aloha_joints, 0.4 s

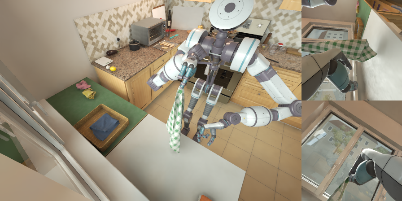R joints 72 15 -40 128 -1 -97 41, 668 22 1429, 75 6 -66, 66 6 75, 0, tips 17 47 154, 25 62 154, 9 56 78. L joints 14 59 -31 129 6 -28 -11, 587 220 965, 81 14 -57, -31 93 -21, 29, tips 22 -24 153, 22 -92 154, 8 -54 93. Torso joints 548. Base. Camera 1164 235 1859, -54 -45 -71, -61 79 -4
[0.251, 1.031, -0.534, 2.248, 0.113, -0.488, -0.185, 0.24, 0.022, -0.024, 0.153, 0.022, -0.092, 0.154, 0.008, -0.054, 0.093, 1.263, 0.260, -0.698, 2.237, -0.026, -1.686, 0.714, 0.00, 0.017, 0.047, 0.154, 0.025, 0.062, 0.154, 0.009, 0.056, 0.078, 0.548, 0.000, 0.000, 0.000]

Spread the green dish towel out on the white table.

[0.153, 0.954, -0.467, 2.244, -0.122, -0.410, -0.259, 0.24, 0.022, -0.024, 0.153, 0.022, -0.092, 0.155, 0.008, -0.054, 0.093, 1.294, 0.250, -0.686, 2.228, -0.024, -1.687, 0.700, 0.00, 0.023, 0.069, 0.147, 0.028, 0.044, 0.147, 0.009, 0.056, 0.078, 0.548, 0.000, 0.000, 0.000]
